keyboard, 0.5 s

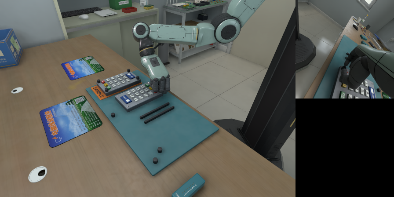R 41 483 664, 0 100 0, 48 0 -88, 5, tips 22 39 129, 24 73 131, 8 53 90, -13 48 79. Base. Camera 522, -2 62 78, 100 2 0

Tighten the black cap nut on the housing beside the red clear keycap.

> e7 x5 thumb 0 5 0 index 1 -6 0
